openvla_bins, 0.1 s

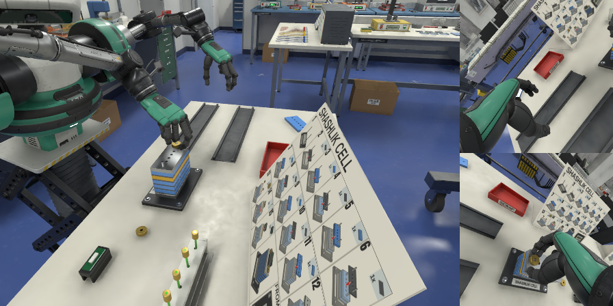R -145 -29 737, 0 83 55, 91 23 -34, 29, tips 15 24 124, 24 69 125, 6 69 125, -10 40 66, -21 39 60. L -39 -235 936, 0 84 54, -84 -29 46, 77, tips 15 -1 124, 24 -93 126, 6 -93 125, -10 -40 66, -21 -39 60. Base. Camera 496, 0 -84 -54

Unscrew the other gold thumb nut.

128 128 128 129 159 149 78 128 128 128 128 128 128 128 128 128 128 128 128 128 128 128 128 128 128 128 128 128 205 128 128 128 128 128 128 128 128 128 128 128 128 128 128 128 128 128 128
